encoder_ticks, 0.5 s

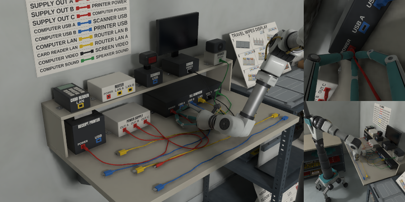R joints 46 65 -115 89 -40 -74 -29, 551 -527 877, 86 -46 -21, -19 10 -98, 4, tips 0 -9 200, 7 5 200, -7 5 200. Torso joints 483. Base. Camera 107 860 1621, 35 -84 -42, -93 -38 -1
2573,2784,740,3055,1593,1207,1716,4,0,-9,200,7,5,200,-7,5,200,483,0,0,2048

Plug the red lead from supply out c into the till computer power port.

2574,2784,740,3053,1594,1210,1716,0,0,-6,199,-1,-2,197,2,-3,196,483,0,0,2048
